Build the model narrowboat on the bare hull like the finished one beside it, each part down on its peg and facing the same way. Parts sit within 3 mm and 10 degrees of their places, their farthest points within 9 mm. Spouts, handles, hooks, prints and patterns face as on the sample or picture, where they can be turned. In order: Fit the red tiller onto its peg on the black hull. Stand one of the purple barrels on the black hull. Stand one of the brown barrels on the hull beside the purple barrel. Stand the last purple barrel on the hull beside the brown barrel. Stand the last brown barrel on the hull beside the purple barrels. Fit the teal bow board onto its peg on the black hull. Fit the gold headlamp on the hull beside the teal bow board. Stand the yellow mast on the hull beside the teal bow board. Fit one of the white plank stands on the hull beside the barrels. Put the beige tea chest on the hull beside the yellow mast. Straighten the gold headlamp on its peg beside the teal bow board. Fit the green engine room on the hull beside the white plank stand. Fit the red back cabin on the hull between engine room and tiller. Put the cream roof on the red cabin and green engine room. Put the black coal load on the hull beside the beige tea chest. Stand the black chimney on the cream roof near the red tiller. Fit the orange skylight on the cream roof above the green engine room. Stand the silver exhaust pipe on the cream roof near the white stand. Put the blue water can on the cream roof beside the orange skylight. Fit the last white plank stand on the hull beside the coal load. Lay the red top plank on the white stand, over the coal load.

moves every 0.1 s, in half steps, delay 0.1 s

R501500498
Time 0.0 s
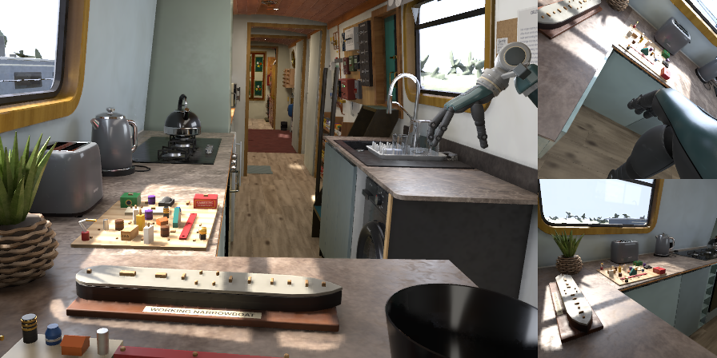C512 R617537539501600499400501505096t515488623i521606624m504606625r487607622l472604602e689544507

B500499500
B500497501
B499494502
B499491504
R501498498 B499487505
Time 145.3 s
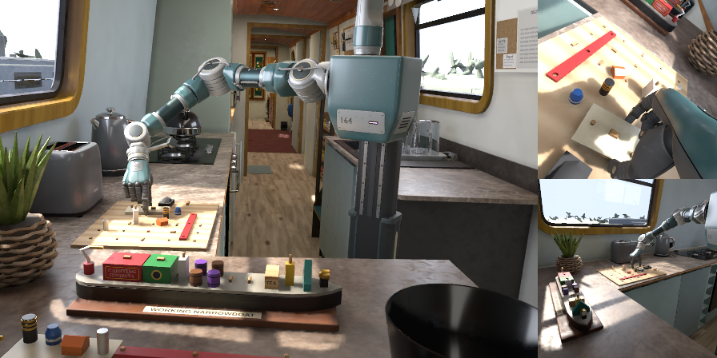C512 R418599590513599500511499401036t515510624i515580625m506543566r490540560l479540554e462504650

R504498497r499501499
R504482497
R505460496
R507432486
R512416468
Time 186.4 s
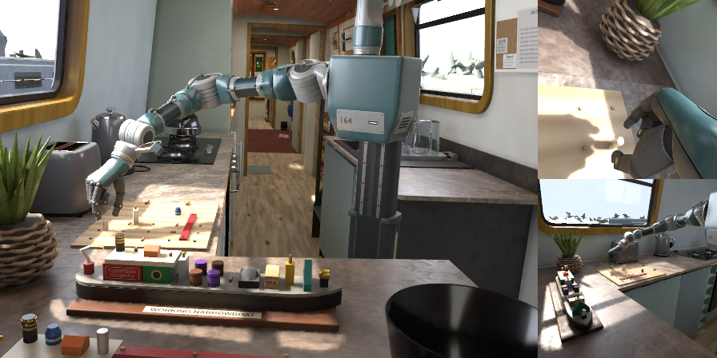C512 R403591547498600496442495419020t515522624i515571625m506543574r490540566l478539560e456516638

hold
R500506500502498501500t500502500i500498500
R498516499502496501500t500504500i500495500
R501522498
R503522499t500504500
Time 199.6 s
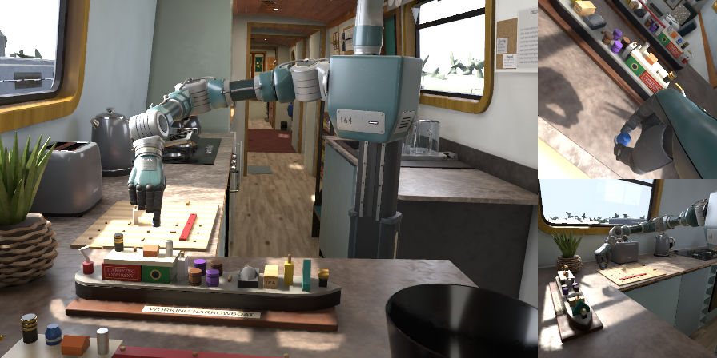C512 R443581506502600498518498402006t515531624i516559626m507545563r490543556l478542551e449519613

R507474373
R507476373
R506476379
R508478389499502502500
R506486411
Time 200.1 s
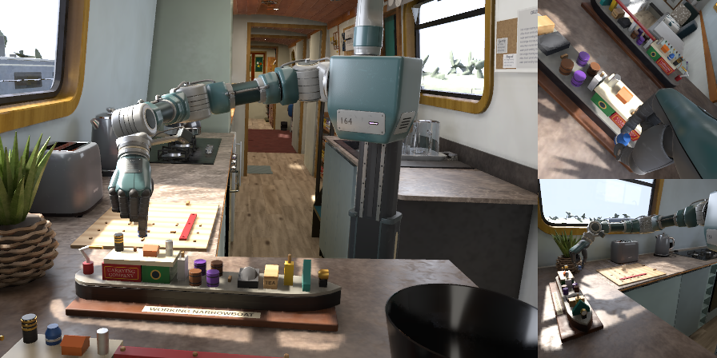C512 R444576473502600499518499402006t515531624i516559626m507545563r490543556l478542551e452521580

R504496439
R503502468
R504502488
R503500499
hold
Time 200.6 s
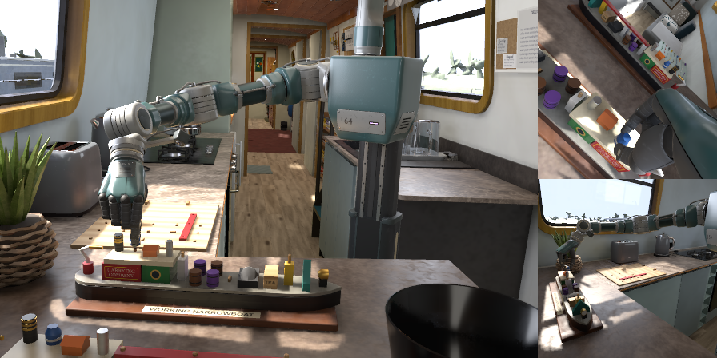C512 R444575461502600499517498402006t515531624i516559626m507545563r490543556l478542551e458521564

hold
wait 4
R504500502498500499500t501514496i502485495m500500501
R504504502t501518494i503481493
R504506502
R504506500t502519494e504498493
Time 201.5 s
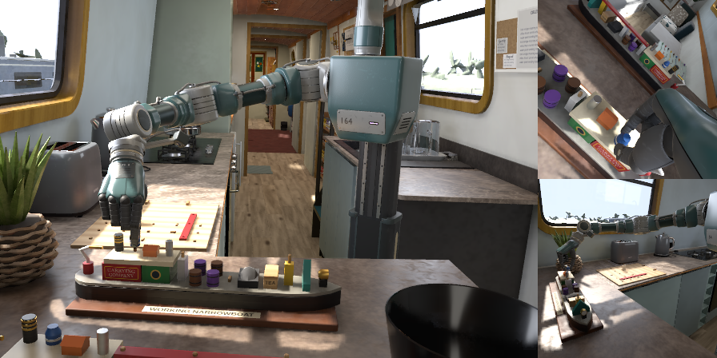C512 R444576461502600498517497402005t515531624i516559626m507545563r490543556l478542551e458522564

R504510500m500500499
R504512502500500500500
R505516503
R504520502
hold
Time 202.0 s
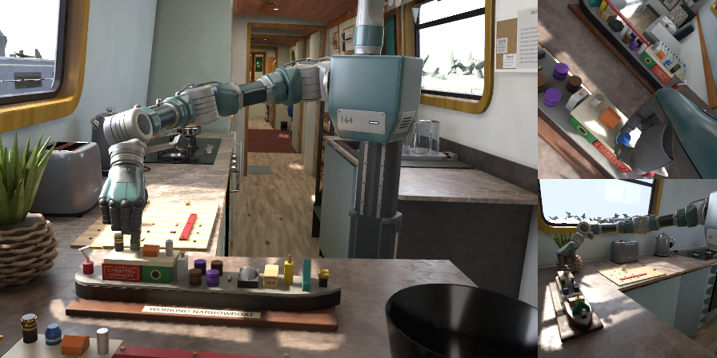C512 R445578461502600497517497402005t515532624i516559626m507545562r490543556l478542551e459522564

hold
R503504504t502514496i503486495
R503500504t501505499i501495499
R501498503t500499500i500501500
Rt500499500
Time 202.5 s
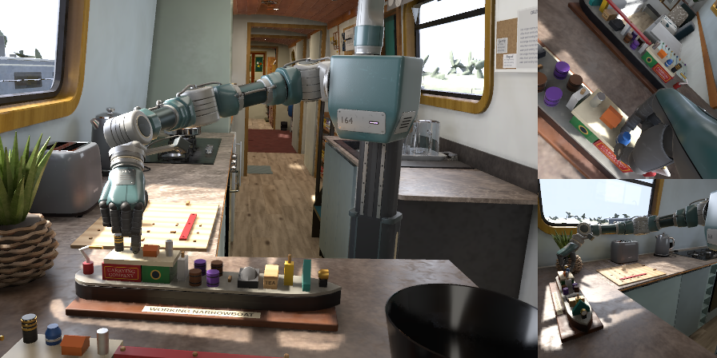C512 R445578460502600497517497402006t515531624i516559626m507545562r490543556l478542551e459523564

Rt499498500i499501500
R505496503t500498500i500502500
R505484503502500501500t500496500i499506499m500500502r500499501l500499501
R507472504504500502500t500497500i499506499r500499502l500500503
R508466502503500504500t500499500i499504499m499500505r500498506l501498505
R508470502503500504500i500501500m499499508r500499504l501499503
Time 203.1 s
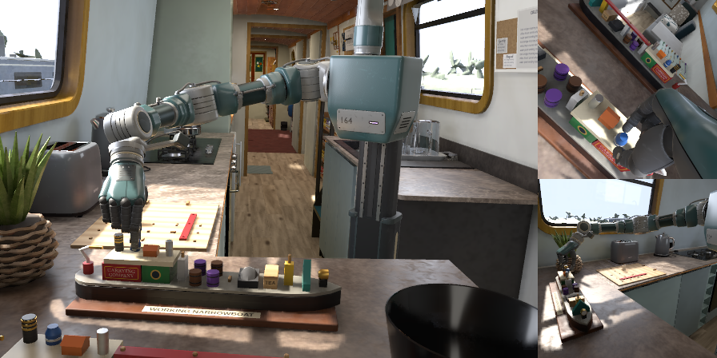C512 R445576461502600499517499402014t515527624i515566625m507545564r490542557l478541552e458521564

R508482502i500499500r501497504l501498504
R505494503502500501500m500501504r500498503l501499504
Rm500500502r500499503l501499503
Rm500500502l500500502
Rt500502500i500498500m500499503r500501502
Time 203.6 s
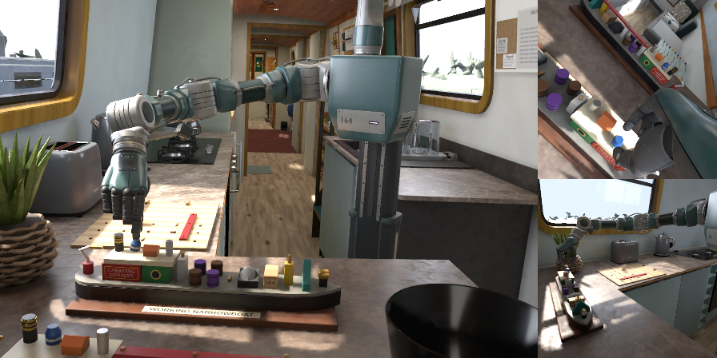C512 R445572461500600501517500401013t515527624i515567625m506544572r490539564l479539559e458519564

R503498499t500505500i500496500m500500502r500501502
Ri500496500
R503498499t500504500i500495500
Rt500504500i501495500
Rt500504500i501495500
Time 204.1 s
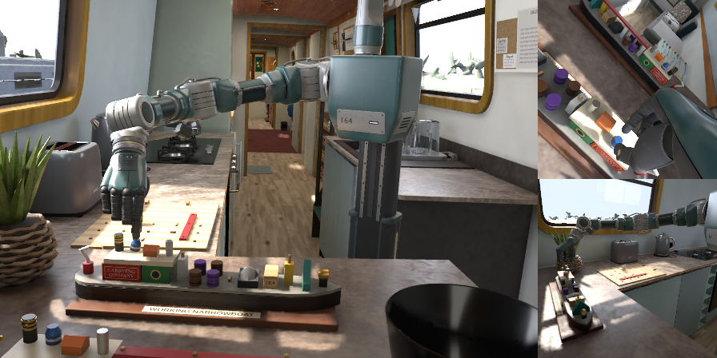C512 R445572461500600501517500402005t515532624i515562625m506544574r490540566l478539560e458519564

Rt500504500i501495500
R504502502t500504500i500495500
R502508501t500504500i500495500
R500516500t500504500i501495500
R500518500t500504500i501496500
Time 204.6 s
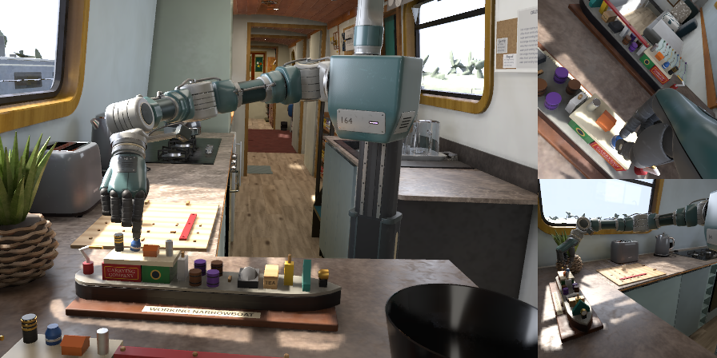C512 R445573461500600500517500401000t515538624i516554626m506544574r490540566l478539560e458519564

R501522503
R501526503502500501500t501516494i502483493m500500498r500500499l500500499
R501526503t503530485i506468483m500500497r500500497l501500497
Rt506540476i509460473m500500497
Ri509461474m500500497r500500497l501501497
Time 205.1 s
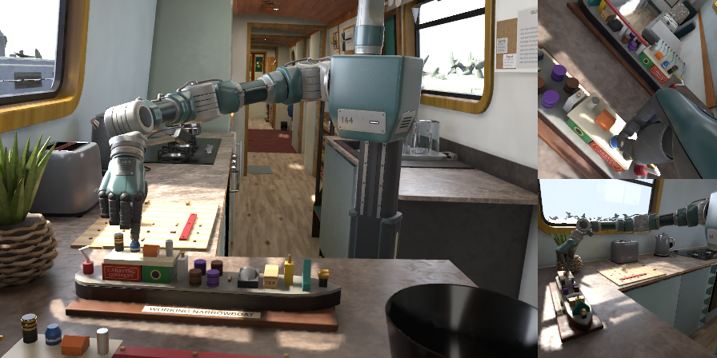C512 R444574460500600499517499401000t514542624i517550625m506544572r490540564l479539558e459520563

Rm500500497r500500497l501501497
Rt507537478i509462475l500500498
R504510505t504525487i505474485m500499500r499500500l501500500
R504498505t502499498i501501498m500500503r500500502l501499502
R503480508t501480501i498519500m500500505l500498503
R502466522t501479501i498522500r500500502l500499502e485478521
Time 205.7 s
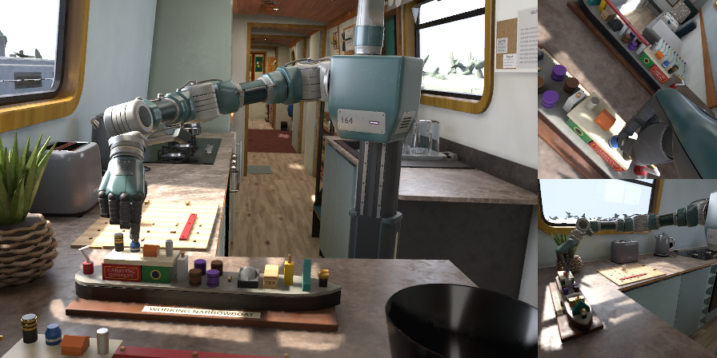C512 R444574460500600500517500401000t514542623i517551625m506543570r490540562l479539556e459520563

R494472551499498502500i498518501r500500502l500500502
R485494582r500500502
R474512606498496499500r500500502
R472516616l500501501
R473518621499496497500
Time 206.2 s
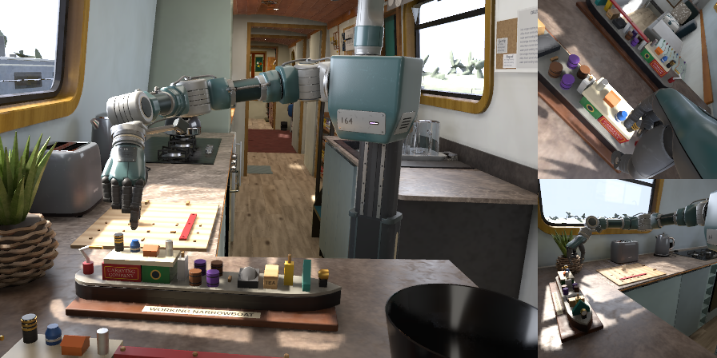C512 R440571476499600500519500402022t515521624i515572625m506543574r490540565l479539559e452518580

R474518620499494497500l500500501e488502606
R474518620
R472518619500496500500
R472518620500496500500
R472518620500496500500
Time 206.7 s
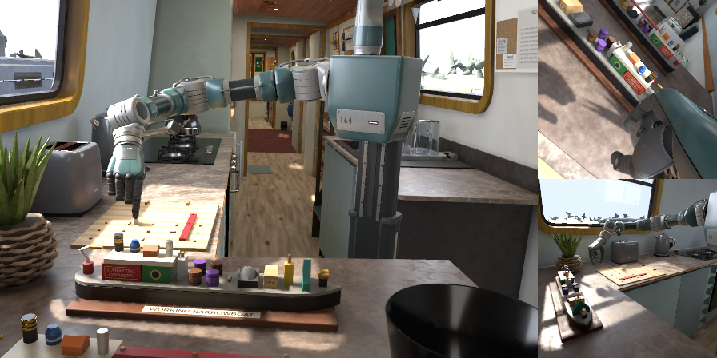C512 R432576508500600498523498403022t515521624i515572625m506543574r490540566l479539560e449519609

R472518620501496498500
R472518620499494497500
R472518620
R472518619500496500500
R475516609500496500500
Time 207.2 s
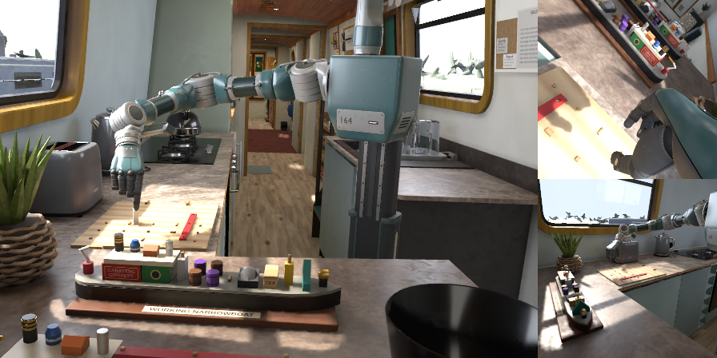C512 R423581541502600497526497404022t515521624i515572625m506543574r490540566l479539560e454515633

R478516595500496500500
R485516569
R491516543
R496510521
hold
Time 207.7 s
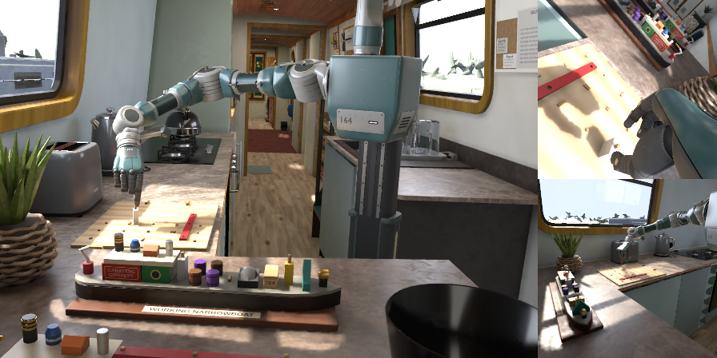C512 R418586562502600497529497404022t515521624i515572625m506543574r490540566l479539560e458510644

hold
R504498500
R504502500500498500500
R501516498
R500532496500496500500
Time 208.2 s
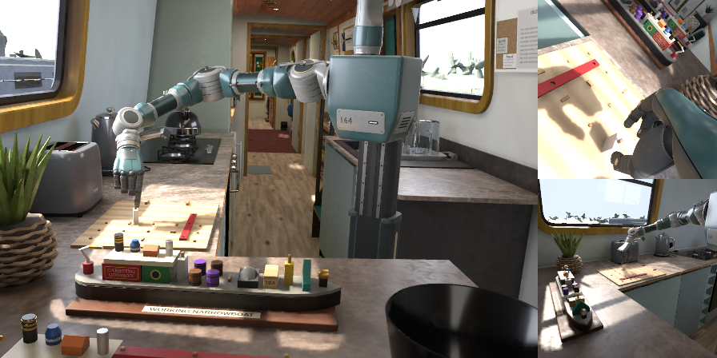C512 R418587563502600497530497405022t515521624i515572625m506543574r490540566l479539560e458510644

R499536497
R503532499
R504518502
hold
hold
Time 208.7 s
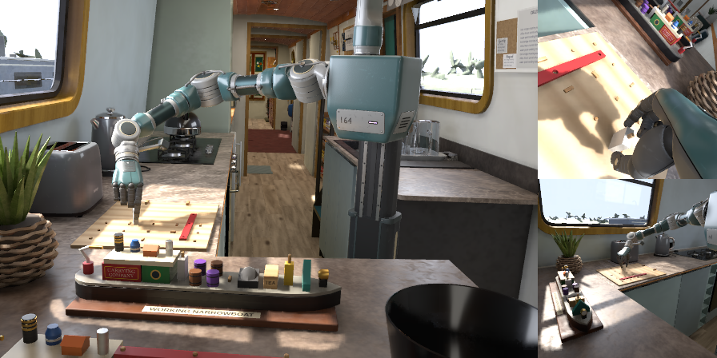C512 R417594563502600497531497405022t515521624i515572625m506543574r490540566l479539560e457513641

hold
Rt500505500i500495500
Rt500511500i500489500
R503498499t500511500i500489500
Rt500504499i500496499l500500499
Rt501507498i501493497m500500497r500501498l500500498
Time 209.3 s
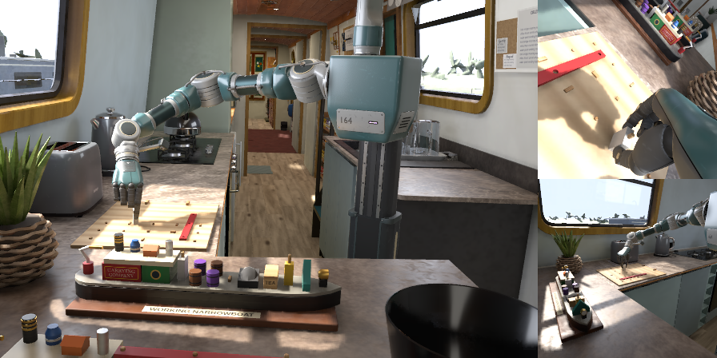C512 R417594563502600497531497405012t515528625i515565626m506543574r490540566l479539560e457513641

Rt501511497i502489496r500500497l501500497
Rm500500497r500500497
Rt501513497i502489497m500500497r500500497l501501497
R506492497m500500497r500500497
R514478487m500500497r500500497l500500498
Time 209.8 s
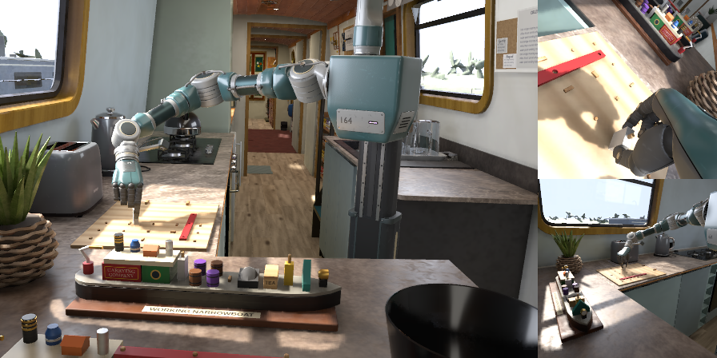C512 R417594563502600497531497405011t515528624i516564625m507544570r490540562l479539556e457514640

R526470466500504500500t501512497m500500497r500500497l500500498
R543474439500506500500
R558478418500508500500m500500497r500501498l500501498e491502482
R568478403500510500500e489508474
R571476397499512502500e486512466
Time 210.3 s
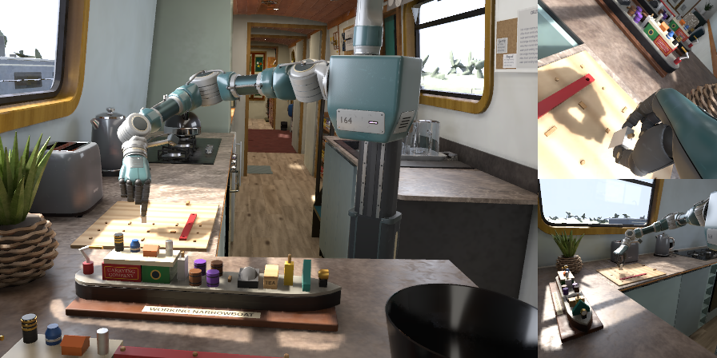C512 R427588548502600497526497404011t515528624i516564625m507544565r491540558l479540553e456513639

R574478396500512500500m500501498r499501499l500501499e483512455
R574476396498512499500
R575476395498510499500
R574476396500512500500r500501499l500501499
R574476396500512500500
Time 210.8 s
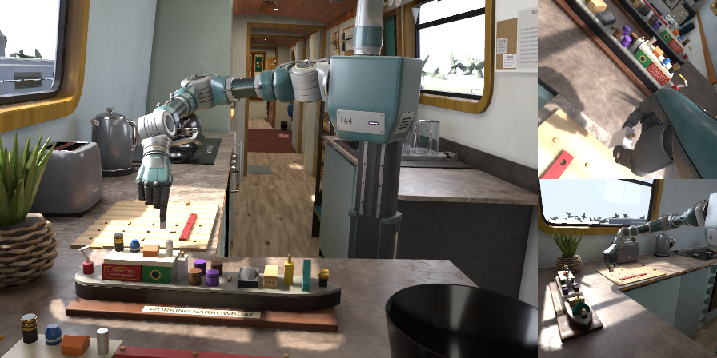C512 R447582517501600497515497401011t515528624i516564625m507545563r490542557l478542551e450518622

R572476395500512500500
R574478396500512500500
R574478396500512500500
R572476395500512500500e505508395
R571476397500512500500e512504389
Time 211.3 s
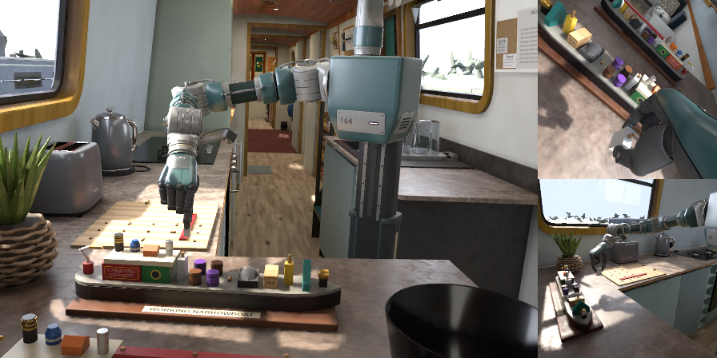C512 R466576489501600498505498400011t515528624i516564625m507545563r490542556l478542551e449522595

R571476397499512502500e520504391
R573478398499510502500e529502387
R574478396497510501500e537500389
R567496406500510500500
R555524425500510500500
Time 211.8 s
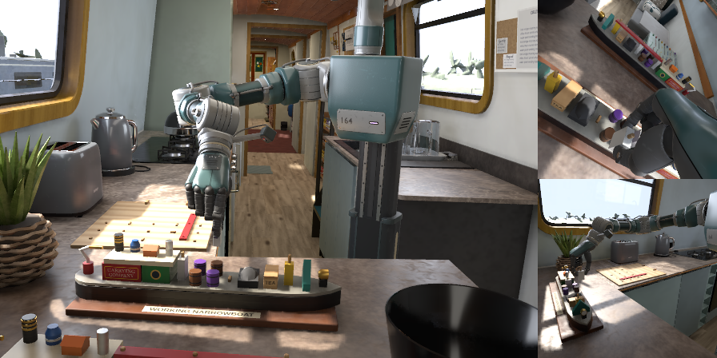C512 R483571464500600497496497400011t515528624i516564625m507545563r490542556l478542551e455522571

R536546453
R517552480
R504538497
hold
hold
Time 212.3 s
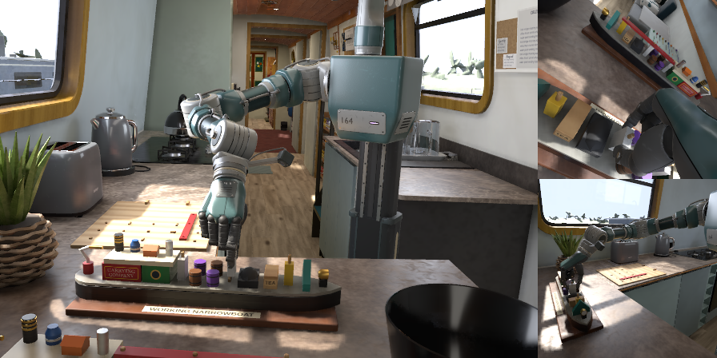C512 R489581455500600498492498400011t515528624i516564625m507545563r490542556l478542551e463527559

hold
R504500500
Rt502512496i501489497r500501499
Rt503516495i502485496r500501500
R500502500502502501500t504528489i504473489m500500501r500500501l501499501
R498504499504502502500t505538482i507463481
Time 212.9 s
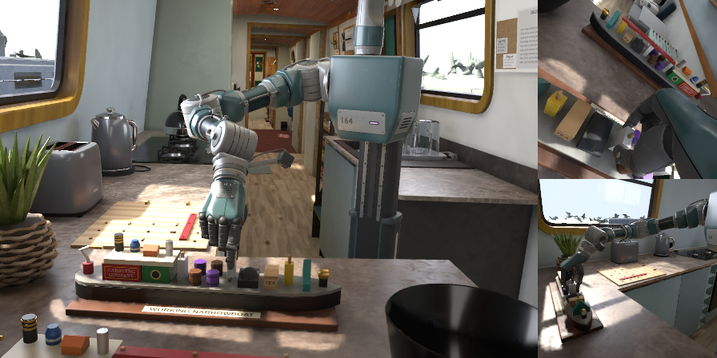C512 R489582455500600497492497400011t516529624i515565625m507545563r490543556l478542551e463528559

R499506497i504463480
R503506499502500501500i502463480r500501499
R504510502t508537482m500500499l500501499
R502514501i507463481
R502520501
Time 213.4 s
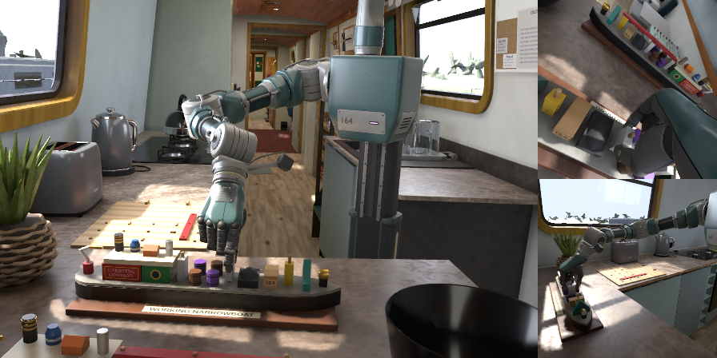C512 R488584455500600499492499400009t516530624i515564625m507545563r490543556l478542551e464528558

R503522499
R503520499
hold
hold
R502510501t502521493i503480493
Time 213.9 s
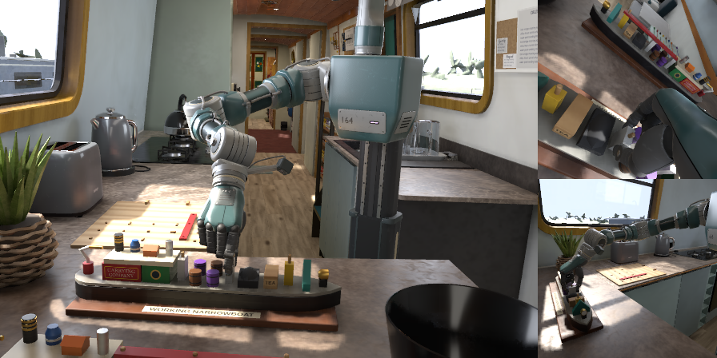C512 R488585455499600499492499400010t516530624i515563625m507545563r490543556l478542551e464529558

R504500502t500501500i500501500
Rt500499500i500501500
R504500502i500502500
Rt500500499i500502500
R504494502t500499499i500503500
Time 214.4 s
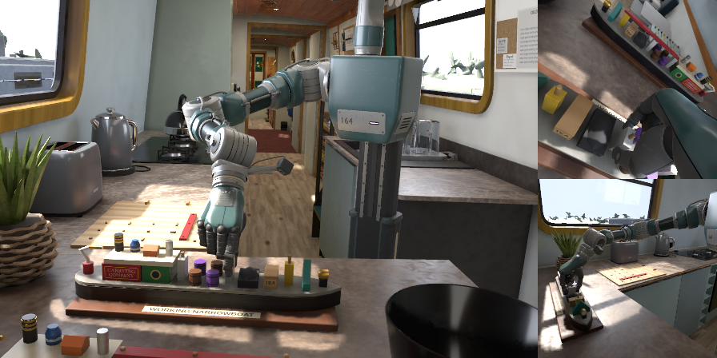C512 R488585454500600500492500400014t516526624i515565625m507545563r490543556l478542551e464529558

R502482501t500495500i500505500m500499504r500498503l500498503e496486498
R502466501m500498507r500497504l500499503e495478497
R504458502t500497501m500498507r500498507l501498506
R504458500m500500506l500499504
R504474500m500501505r500500504l500500503
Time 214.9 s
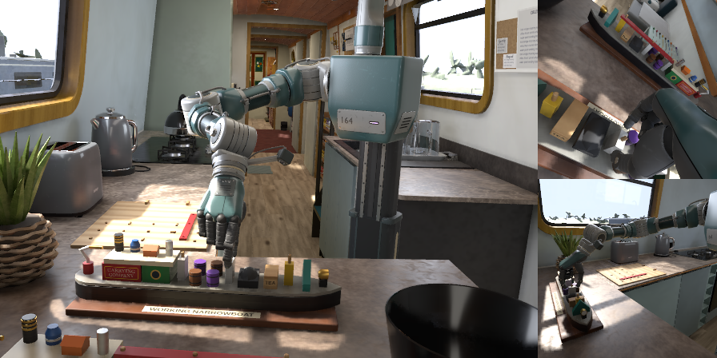C512 R488578455500600499491499400020t516522624i515571625m507542570r490540562l479540556e463525558

Rl500500502
Rr500500502
hold
Rl500500501
Rt499497501i499505502
Rt499487502i499516502
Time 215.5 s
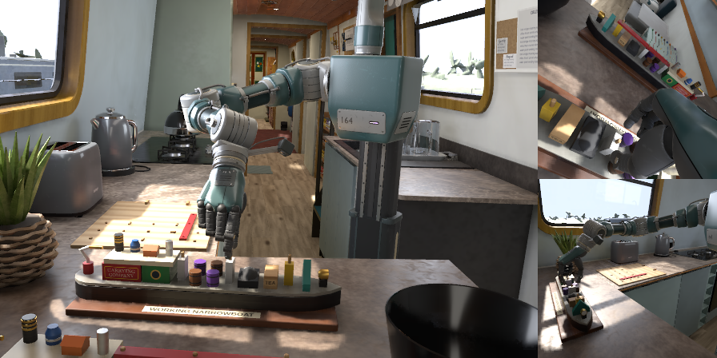C512 R488576455500600499491499400022t515521625i515573626m507544574r490540566l478540559e463524558

Rt499475500i500523500
Rt500472498i501525498l501499500
Rt501479497i501519497
hold
hold
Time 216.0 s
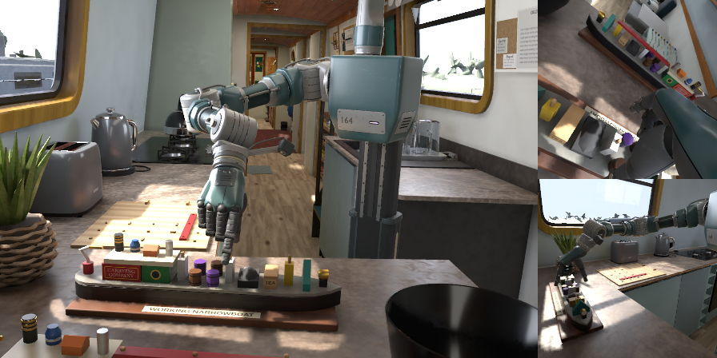C512 R488576455500600499491499400070t515489623i515604624m507544574r490540566l479539559e463524558

hold
R496502521500508500500t500502501i500498501
R489504544500516500500t500508502i500492502
R478508572500528500500t500511501i500489501
R473512592500536500500t500513501i500489501
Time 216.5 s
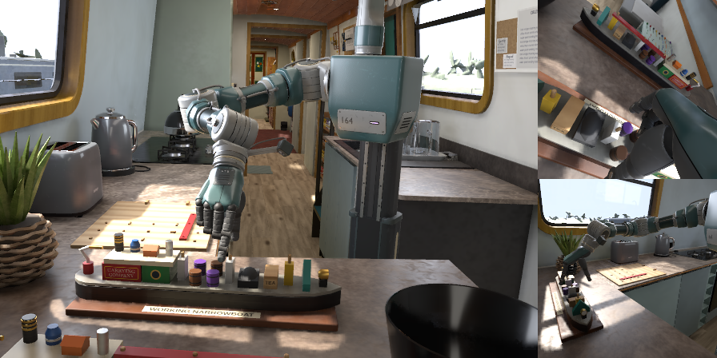C512 R485577463499600499480499402061t515494624i515597626m507544574r490540566l479539559e459525565

R466518609502542501500i500493498e468508580
R464518617502548501500i500491490e470508588
R462518622502550501500t500501497i500489484l500500501e475508593
R462518622501550498500t500505492i501490484e480502591
R462520622503550499500t500510485i501490491
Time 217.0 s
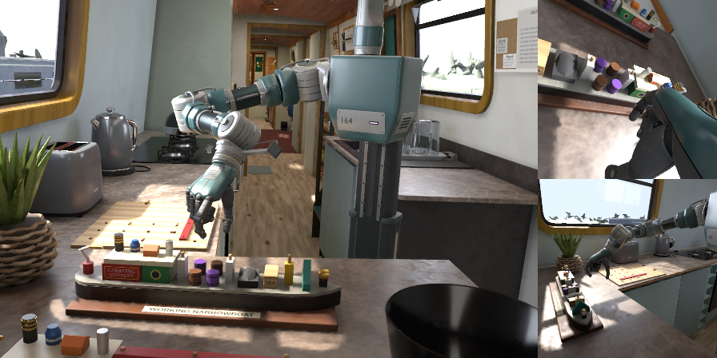C512 R475581494499600499441499419040t516506623i516579610m507544574r490540566l479539560e452527589

R463520625503550499500t500510484i501490497
R462520622502550501500t501511489i501495500
R461520624502550501500t501510495i500496500
R461520624503550499500t500503500
R461518624503550499500t500506498i502490496m500500498r500500498l500501498e506476589
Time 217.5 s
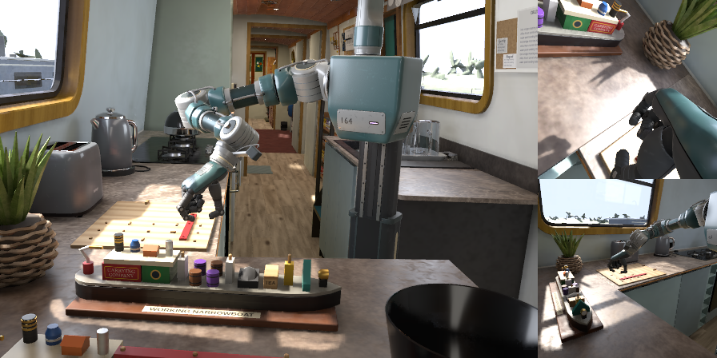C512 R465586523499600499413499450020t517521607i517570608m507544574r490540566l479539560e451527608

R462518622503550499500t500501500i500499500m499500500r500500501l500500499e510470586
R464520618503548499500t501503500i500502501r500500501e513468583
R467528607502544501500i499505502l500500501
R473536587502538501500t500501500m500500501
R484542553503522499500
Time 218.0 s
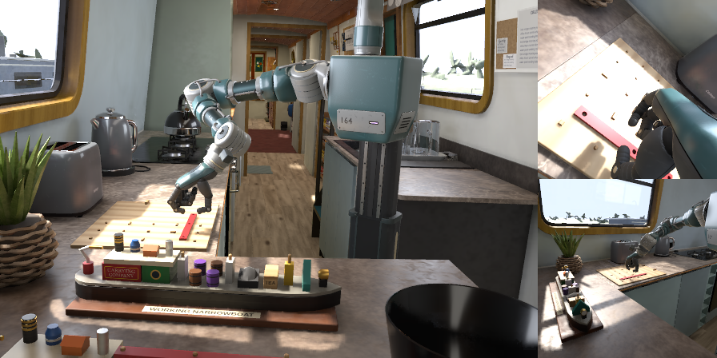C512 R454594556500600500400500494016t517525607i517569608m506544574r490540566l479539559e454520633

R493542521
R500528504500500500500
hold
hold
hold
R503512499
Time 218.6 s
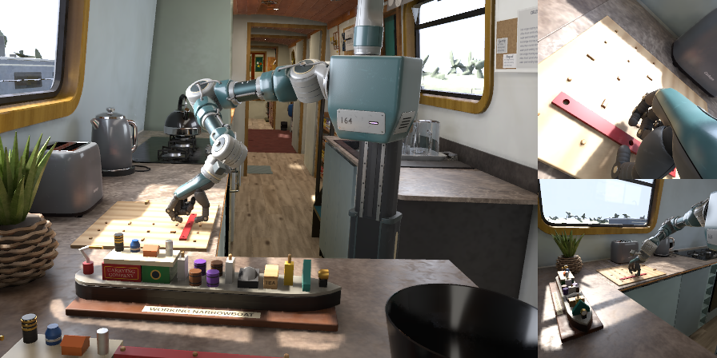C512 R453600559500600501400500497016t517525607i517569608m506543574r490540566l479539560e455521633

R503524499501500503500
R504520500
hold
hold
Rt500503500i500497500
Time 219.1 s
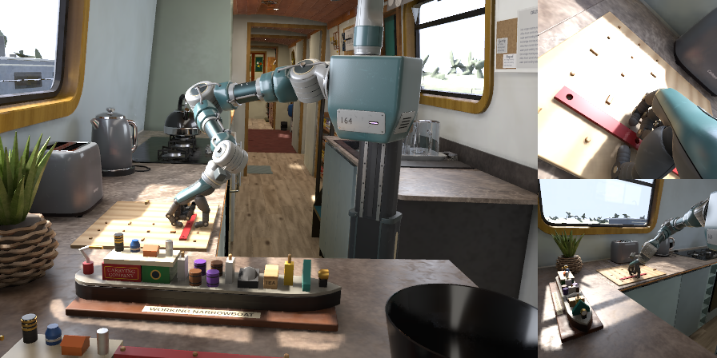C512 R453603559499600501400499497016t517525607i517569608m506543574r490540566l479539560e455523632

Rt501508500i501492500
Rt501509500
Rt500502499i500498499m500500499r500500499l500500499
R503498499t500503498i500497498m500500497r500500497l500500497
Rt500504497i501496497l501500497
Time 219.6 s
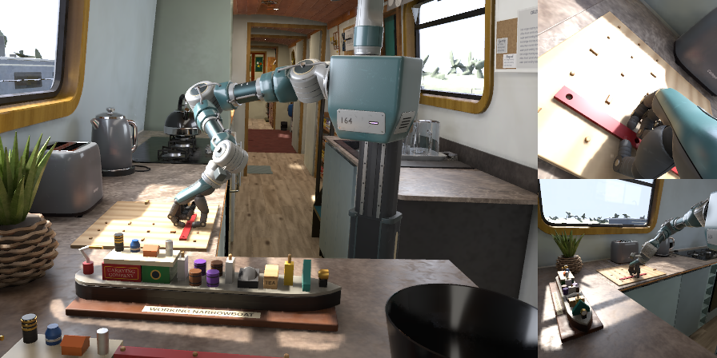C512 R453603559499600501400499497007t518532606i518563607m506543574r490540566l478539559e455523632

Rt501505498i501495498m500500497r500500497
Rt501505498i501494498m500500497r500500497l501501498
Rm500500497l500500498
Rt500506498m500500497r500500497l500500498
R503496499i501494498m500500497l500500498
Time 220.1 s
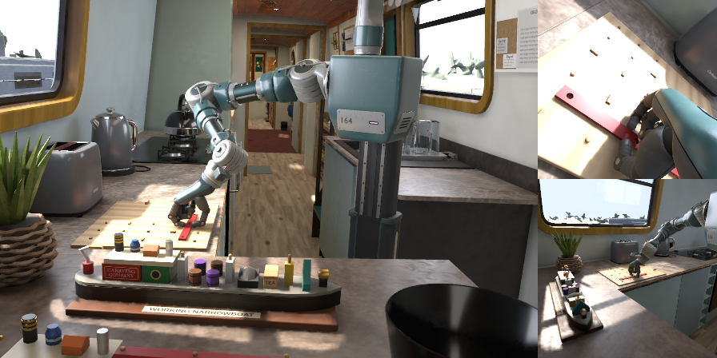C512 R453603559499600501400499497005t518533606i518562607m506544569r491540561l479540555e455523632

R505480496m500500497r500500497l500501498
R507464486500496500500t500507497i501493497m500500497l500501498
R521460455500480500500
R534466421500466500500m500501498r499501498l500501498
R542470393500456500500e484516435
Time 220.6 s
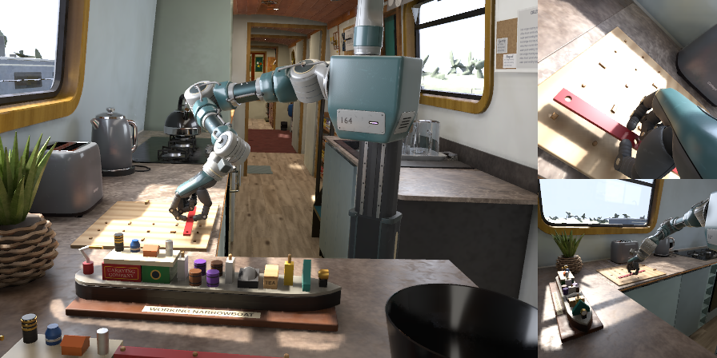C512 R455596552499600501401499488005t518533606i518562607m506544564r491540558l479541552e454523631

R545472382500450500500
R547472378499450502500r500502499
R548474381499450502500
R548472381498450499500
R548470381498450499500e498500416
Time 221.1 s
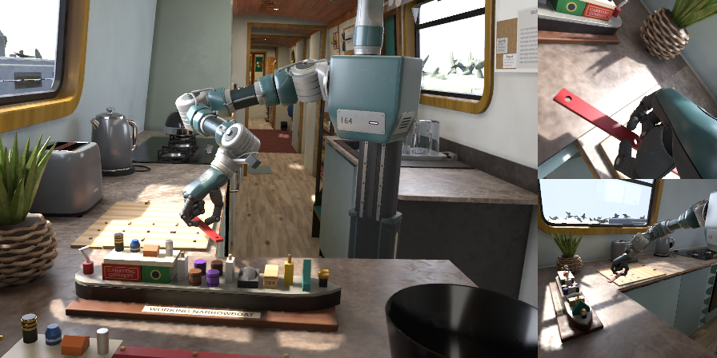C512 R468589517499600501419500442005t518533606i518562607m506545563r490543556l478542551e451529605

R548472381499450502500
R546472380499450502500
R546472380498450499500
R546470380498450499500
R548470381498450499500e521484412
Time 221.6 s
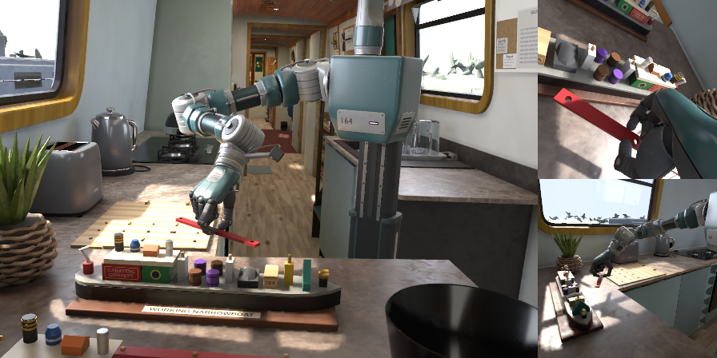C512 R479582488499600501449500414005t518533606i518562607m506545563r490543556l478542551e453528586

R547472383497450501500e526478410
R544474390497454501500
R539478403498460499500
R529488427498470499500
R518498453498480499500
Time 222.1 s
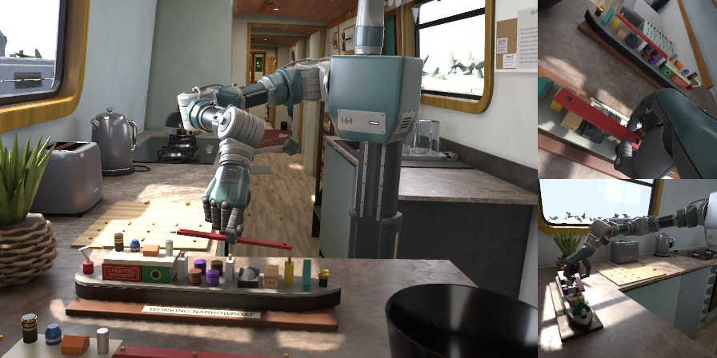C512 R491576457499600500491500400005t518533606i518562607m506545563r490543556l478542551e462524559

R508504480
R505502496
R504500502
hold
R502502501
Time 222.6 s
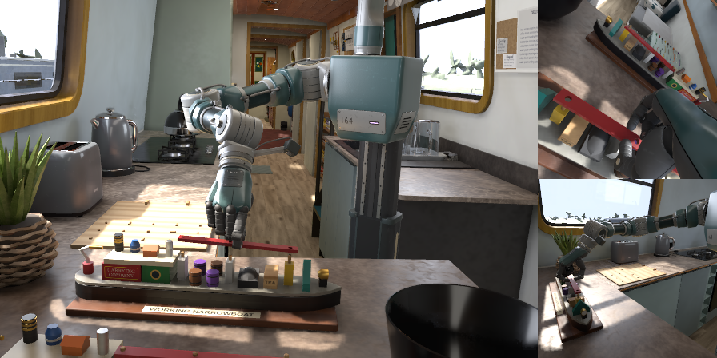C512 R491576454499600499495499400005t518533606i518562607m506545563r490543556l478542551e463524557

R502510501
R501516503499500497500
R502514501500500496500
R502508501
R504508500
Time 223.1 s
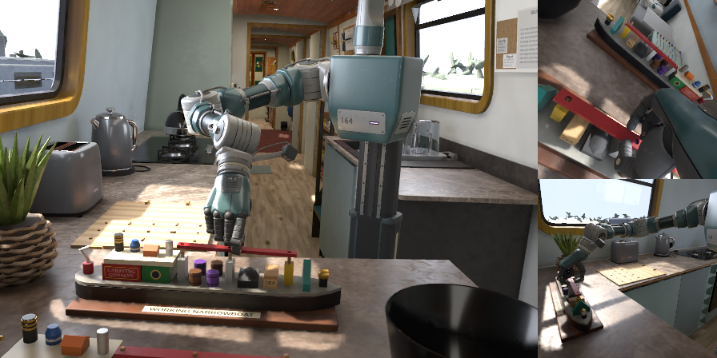C512 R491579454501600499495499400005t518533606i518562607m506545563r490543556l478542551e463526558

R504510502
R504510502
R502510501
R502510501
R502508501
